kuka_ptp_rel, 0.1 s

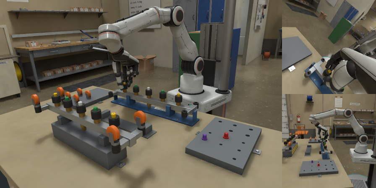R joints -5 28 77 -69 140 101, 562 -35 107, 0 0 -100, -87 -50 0, 34, tips 21 39 176, 33 94 178, 9 95 178, -14 56 88, -31 57 79. Torso joints 404. Base. Camera 1085 815 402, -56 -76 -33, -79 61 -5

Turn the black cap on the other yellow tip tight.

PTP_REL {A1 -1.71, A2 -3.71, A3 5.16, A4 0.83, A5 -8.55, A6 -3.06}
GRIP(35.1)
SET_ring({ring_x 0.1, ring_y 0.1, ring_z 1.6})
